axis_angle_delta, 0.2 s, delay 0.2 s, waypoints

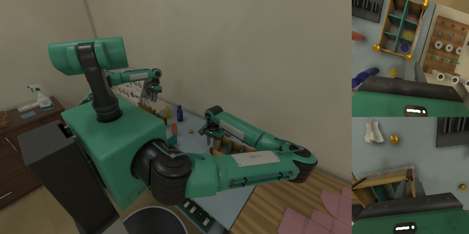R 497 -114 121, 0 0 -100, -7 100 0, 24. L 559 469 183, -31 -3 -95, -9 100 0, 24. Base. Camera -91 -458 772, 57 60 -56, 70 -71 -6

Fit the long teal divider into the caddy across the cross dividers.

right position: -5.5 8.6 0.0; rotation: -0.17 0.19 0.97 1.6
left position: 0.0 0.1 0.0; rotation: 0.95 0.14 0.29 0.2
base: 0.0 0.0 0.0
